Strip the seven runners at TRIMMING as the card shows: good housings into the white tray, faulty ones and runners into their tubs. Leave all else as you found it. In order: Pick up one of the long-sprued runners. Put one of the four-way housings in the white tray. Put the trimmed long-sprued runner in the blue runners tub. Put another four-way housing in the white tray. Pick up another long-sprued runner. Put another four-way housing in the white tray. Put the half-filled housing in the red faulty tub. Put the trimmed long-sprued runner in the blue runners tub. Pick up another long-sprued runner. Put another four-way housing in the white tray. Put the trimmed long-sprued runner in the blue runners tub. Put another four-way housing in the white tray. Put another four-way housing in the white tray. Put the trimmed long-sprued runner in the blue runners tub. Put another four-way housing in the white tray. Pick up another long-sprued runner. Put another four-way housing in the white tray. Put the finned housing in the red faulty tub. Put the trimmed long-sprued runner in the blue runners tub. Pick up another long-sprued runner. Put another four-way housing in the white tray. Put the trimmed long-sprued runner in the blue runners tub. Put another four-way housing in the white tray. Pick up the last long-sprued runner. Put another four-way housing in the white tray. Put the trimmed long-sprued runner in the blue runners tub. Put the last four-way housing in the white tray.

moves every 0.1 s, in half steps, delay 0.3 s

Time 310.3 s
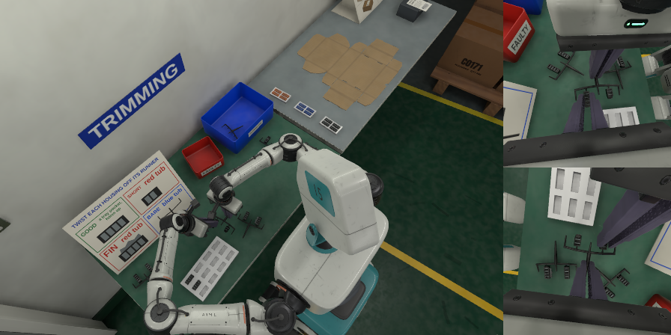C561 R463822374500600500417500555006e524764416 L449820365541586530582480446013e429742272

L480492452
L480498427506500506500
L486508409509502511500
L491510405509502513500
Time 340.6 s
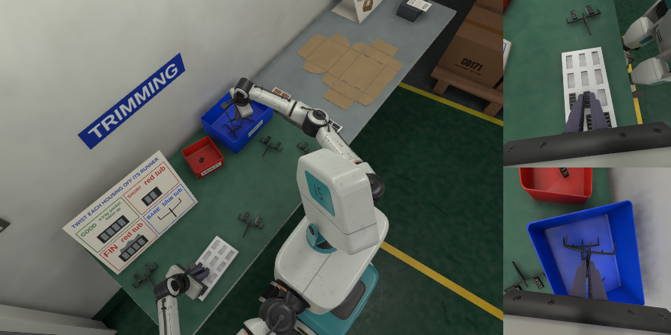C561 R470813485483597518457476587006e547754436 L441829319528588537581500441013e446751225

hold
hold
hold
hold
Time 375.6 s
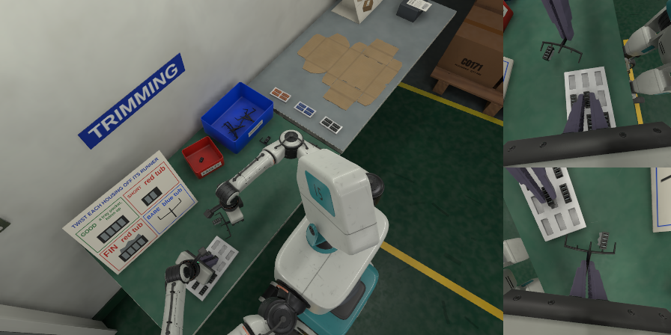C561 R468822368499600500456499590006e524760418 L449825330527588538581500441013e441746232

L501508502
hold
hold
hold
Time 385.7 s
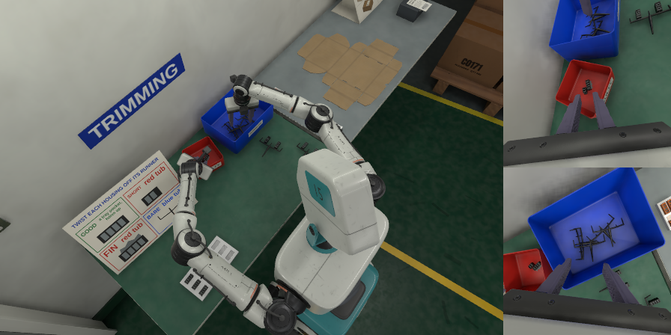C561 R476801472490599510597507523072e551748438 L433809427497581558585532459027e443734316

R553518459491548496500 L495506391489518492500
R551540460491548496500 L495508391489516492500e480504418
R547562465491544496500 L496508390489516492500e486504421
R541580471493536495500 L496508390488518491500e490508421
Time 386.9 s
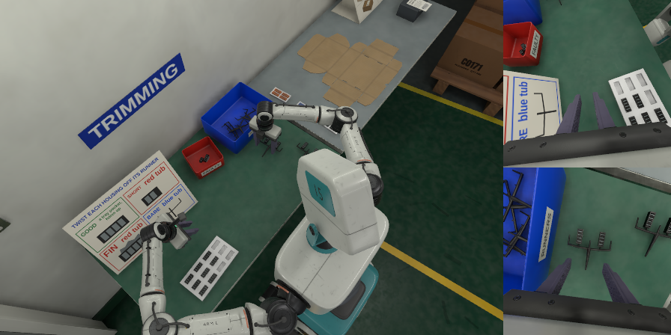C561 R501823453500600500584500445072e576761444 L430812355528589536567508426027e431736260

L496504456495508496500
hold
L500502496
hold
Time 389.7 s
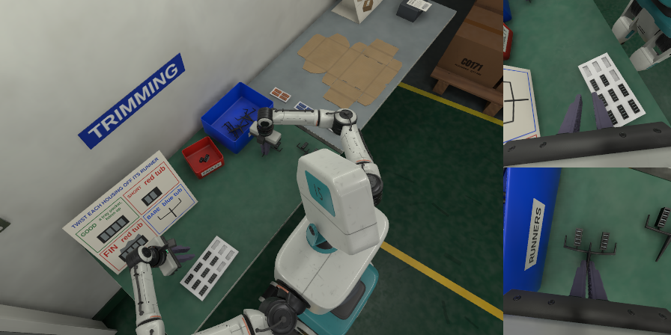C561 R501832453500600500584500445006e576764443 L429813333538588527558500419023e434740248

R473488435500444500500
R468494422499432498500
R468496417499426498500e460496494
R469498414500426500500e459496493
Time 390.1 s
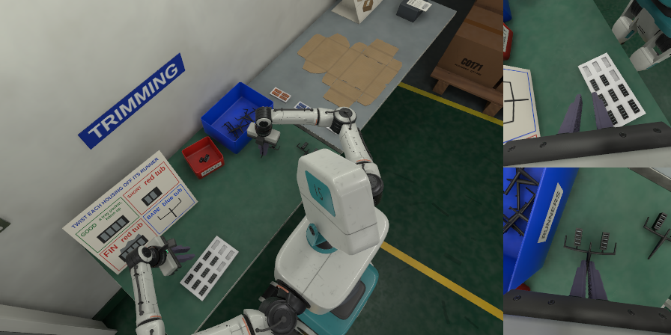C561 R499825446499600500594501465006e575762444 L429813333538588527558500419023e434740248

R468496413500426500500e456498490
R466498414500424500500e449500487
R467498415500424500500e447502483
R466496414498424501500e446498482
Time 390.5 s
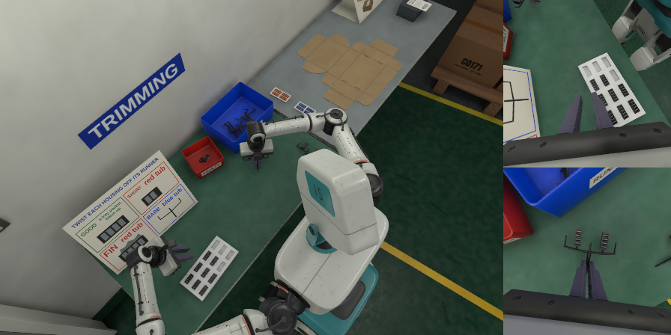C561 R491824427500600500598500520006e566762442 L429813333538588527558500419023e434740248

R466496414498426501500 Le501492502
R467498415500426500500 L504500503
R467496415500424500500 L519498517500504500500
R467496415500424500500 L541502532500508500500
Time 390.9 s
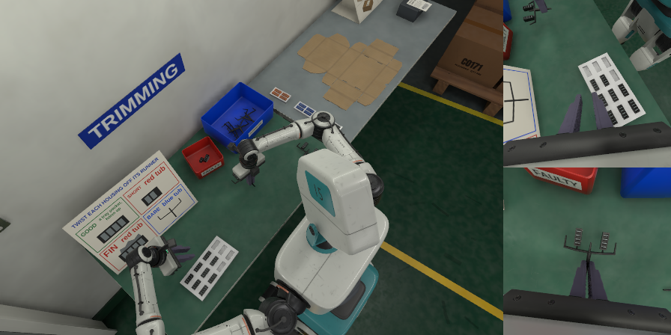C561 R484823408500600500570500571006e554761439 L429813333538588527558500419023e434740248

R467496415498426501500 L560502551500512500500
R467498415498426501500 L575500561500516500500
R468498417500426500500 L579502564500516500500e489484563
R468496422501430502500 L575506557502512499500
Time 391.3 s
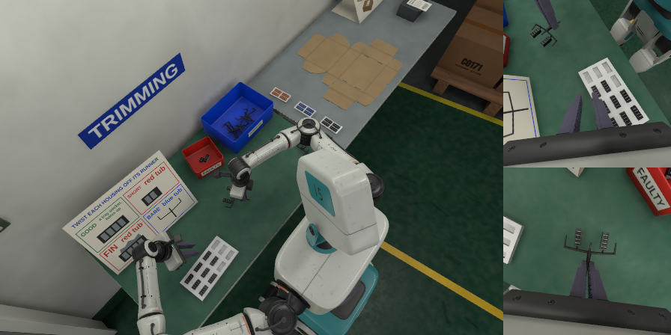C561 R477823389500600500520500598006e541761432 L435813338539588525555500416023e433738251

R474496437499446503500 L562506541502506499500
R483498457498462501500 L546508525
R493500479498480501500 L523504512
R497500495 L506500503
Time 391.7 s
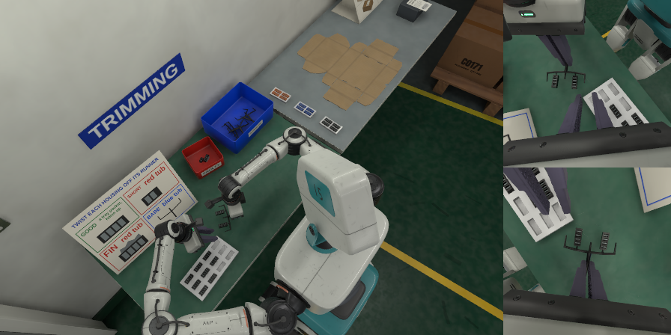C561 R470822372500600500467500594006e528760421 L451814351542589521546500411023e431736263

hold
R500500500500500500500
L501502502500502500500
L505512504
L508520507
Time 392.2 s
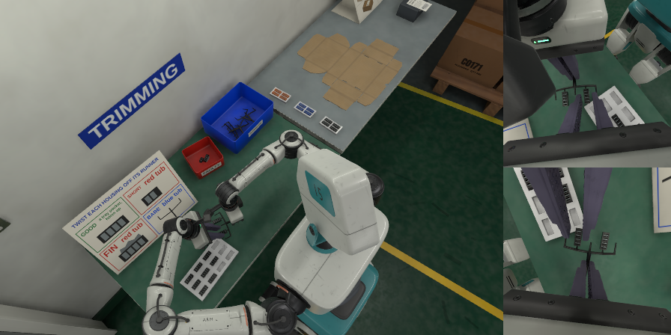C561 R468822368500600499455500589006e524760418 L456815353542588521545500411023e431736267

L510522506
L509518504
hold
L501502502
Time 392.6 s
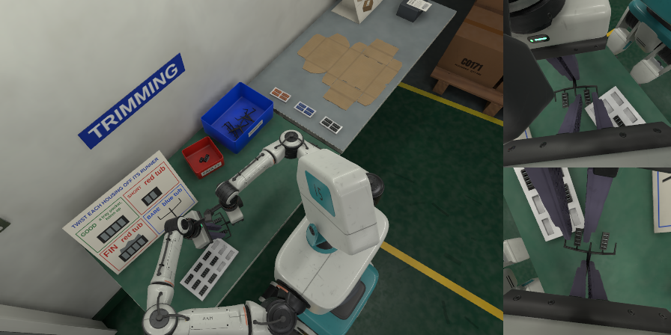C561 R468822368500600499455500589006e524760418 L457817354542588521545500411023e430736268

hold
hold
L500500500500502500477
hold
hold
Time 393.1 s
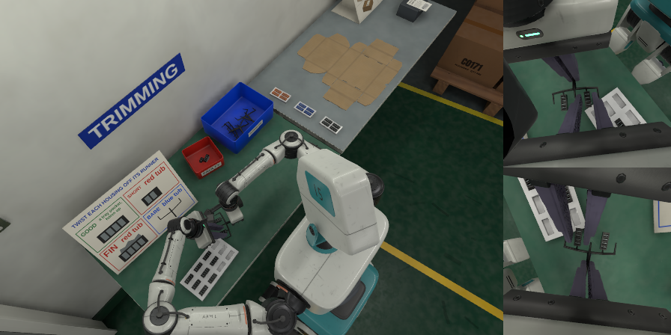C561 R468822368500600499455500589006e524760418 L458820355542588521545500411023e430737269

hold
L500500500497500499500
L500500500488498495500
L500502500476498490500
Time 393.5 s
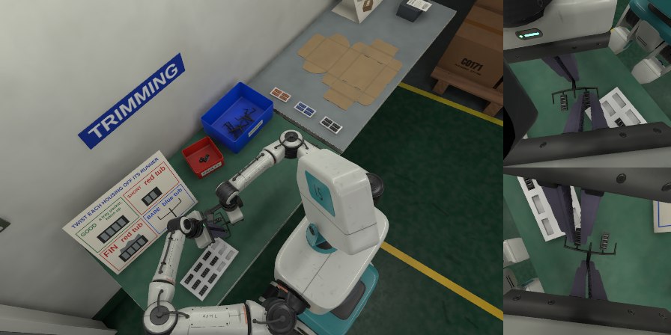C561 R468822368500600500455500589006e524760418 L458820355542588520544500410013e430737270

L498502501472500486500
L499500503471500484500e504504569
L500500500472500486500
L496500497474500489500
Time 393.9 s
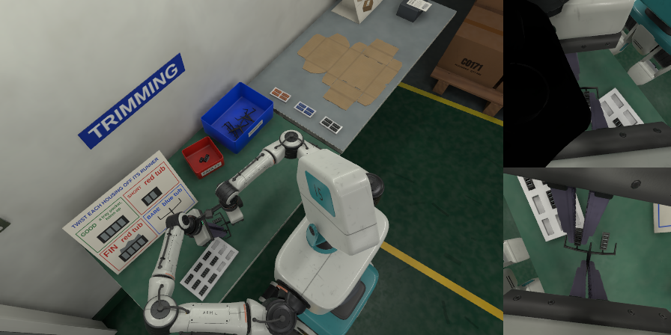C561 R468822368500600499455500589006e524760418 L458820355545588513544490411013e430737275

L484496484486496496500
L470496466500492504500
L476502449509484511500
L497510440513476516500
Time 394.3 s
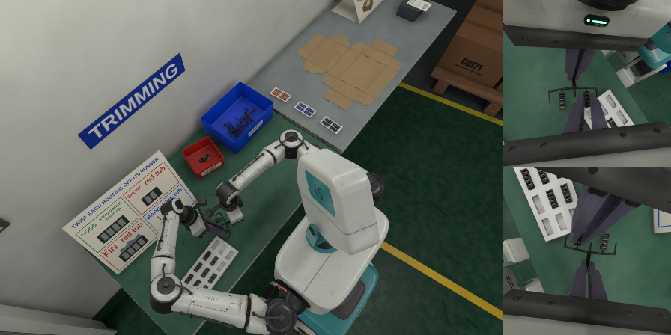C561 R468822368500600500455500589006e524760418 L458820355554584496542469415013e431739289

L507516434519468517500
L509518429521466518500e522518342
L510518428522466515500e539536339
L511516432520468512500e554550349
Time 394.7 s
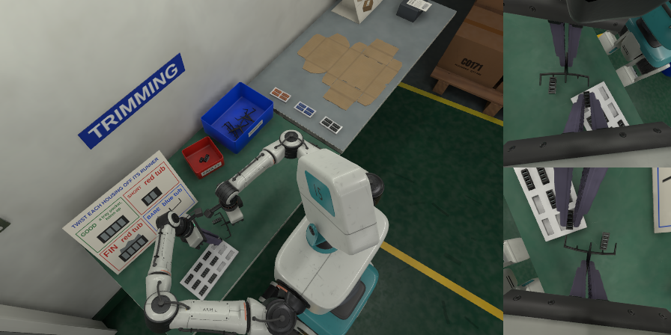C561 R468822368500600499455501589006e524760418 L454820345549587504554474420013e430737272

L509512447516476509500
L507508462512482505500
L503504480505490502500
hold
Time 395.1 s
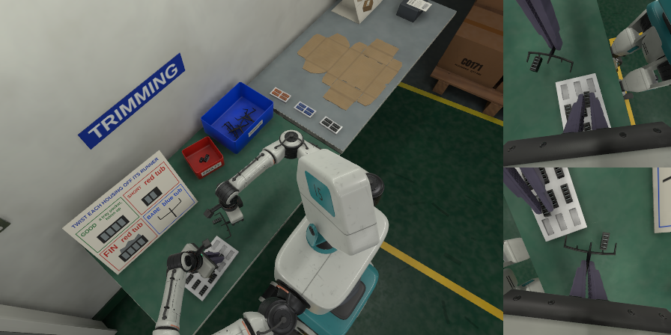C561 R468822368500600499455501589006e524760418 L456824330533589530575494435013e438744237

hold
hold
L500510500
L500520500501502502500
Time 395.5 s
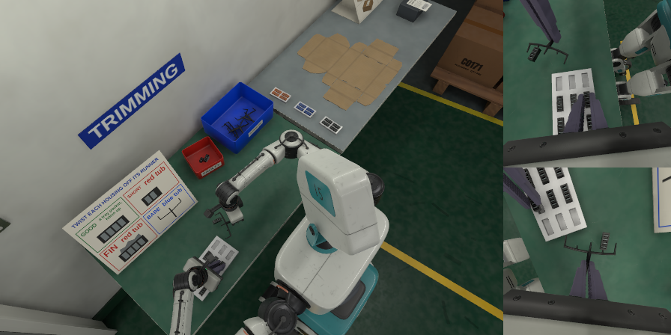C561 R468822368500600499455500589006e524760418 L456825325528588538581500441013e445748226

L500520500
L500514500500500500500
L500508500e499510498
hold
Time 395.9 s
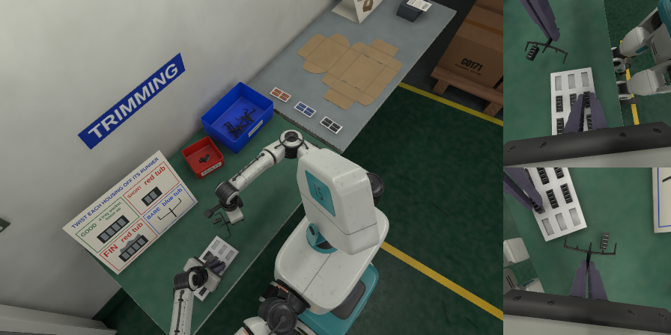C561 R468822368500600499455500589006e524760418 L456827325528588538580500441013e444749227

hold
hold
L500500500500500500510
hold
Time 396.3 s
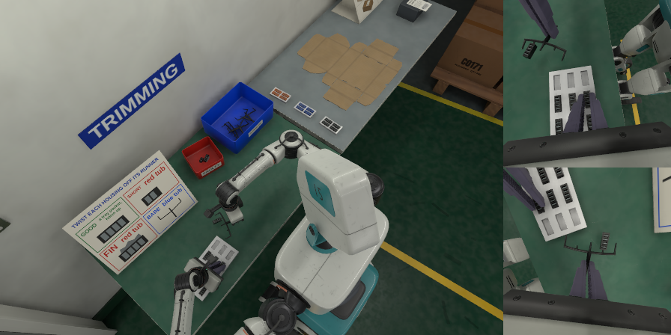C561 R468822368500600499455500589006e524760418 L456829325528588538580500441013e444750227

hold
hold
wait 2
L501498502
L498480505500502500500
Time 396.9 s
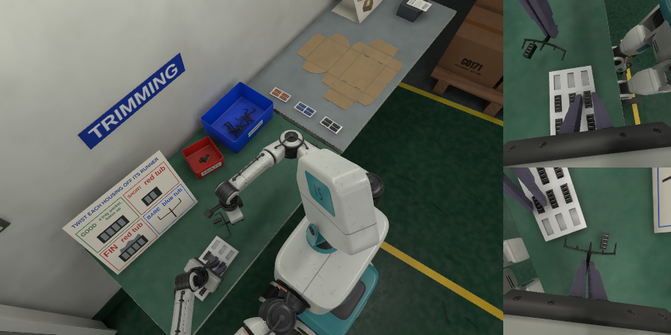C561 R468822368500600499455500589006e524760418 L456829325528588538581500441023e444750227

L494460515500506500500
L486462537498514501500
L479472562498522501500
L472476582498528501500
L470476590499532503500e454468615
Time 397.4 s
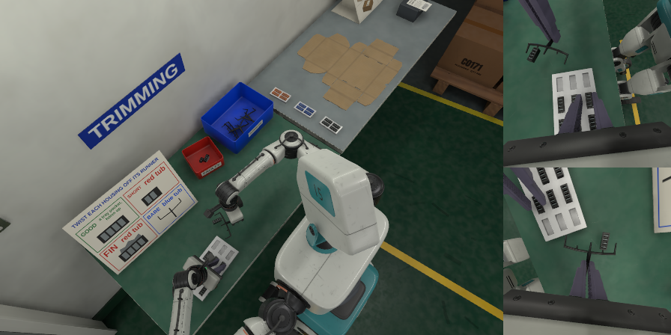C561 R468822368500600499455500589006e524760418 L456825326528588537579500439023e444749228

L470474594501534502500
L470474594500532500500
L478480588502528499500
L490484577502524499500
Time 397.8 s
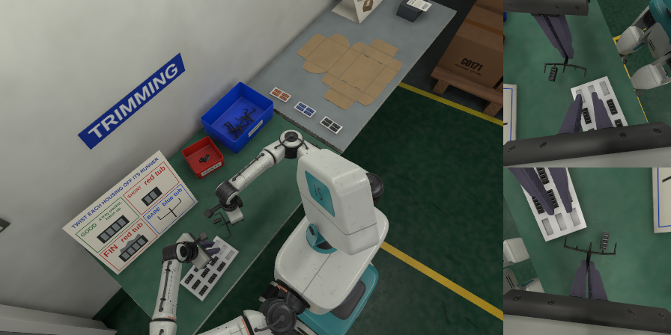C561 R468822368500600500455500589006e524760418 L450819343534589529565500424023e433743249

L512494555503514501500
L527504533501506502500
L521504513
L507502505
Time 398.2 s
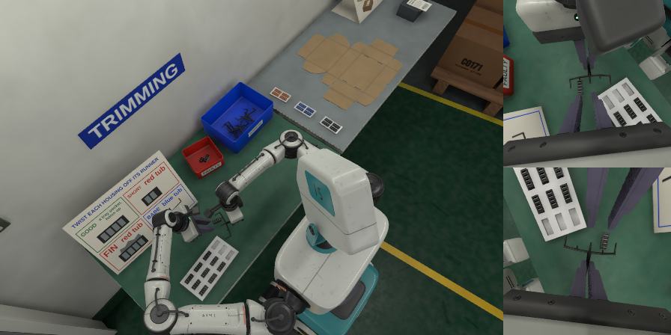C561 R468822368500600500455500589006e524760418 L446814362541589521546499411023e429742274

hold
hold
L504512503e501496502
L508522507
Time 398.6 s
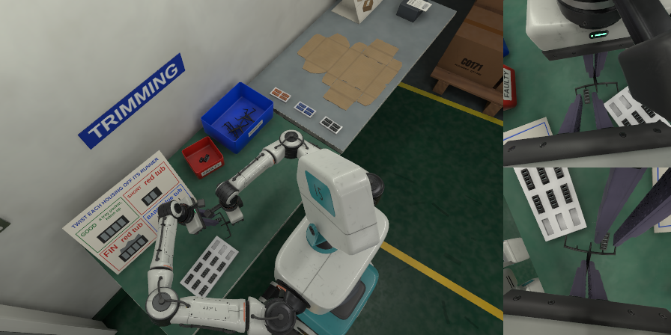C561 R468822368500600499455500589006e524760418 L450815366541589520544500410023e429742279

L508524507
L507518505501500497500
L504510503
L501504502500500500500
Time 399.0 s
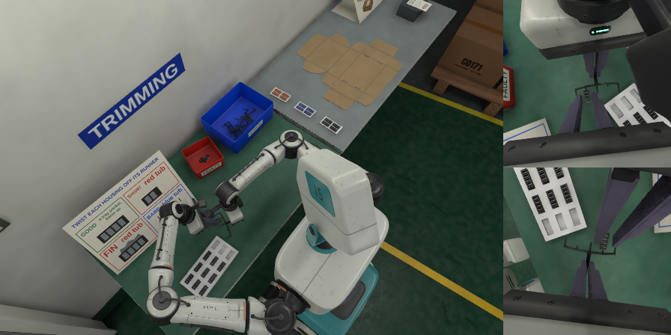C561 R468822368500600499455500589006e524760418 L451817367541589520544500410023e429742280

L500500500
hold
L499500498500500500477
L500500500
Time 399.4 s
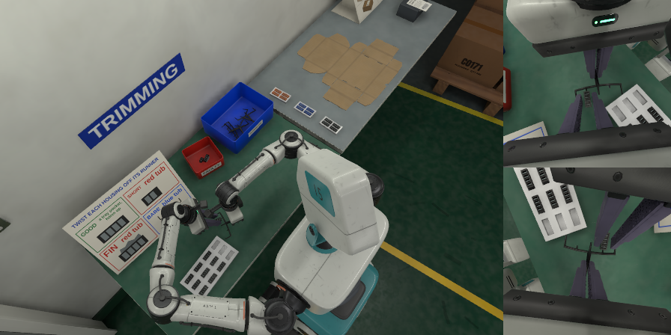C561 R468822368500600499455500589006e524760418 L452820368542588520544500410023e429743281

hold
hold
hold
hold
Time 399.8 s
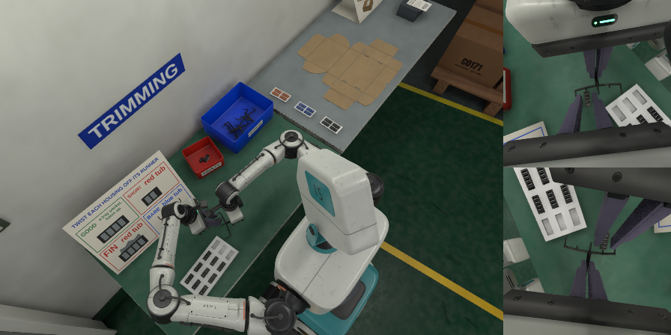C561 R468822368500600499455500589006e524760418 L452820368542588520544500410019e429743281

L500500500499500498500
L500500500488500495500
L500500500476500490500
L501502502472500486500
L499502503469500485500
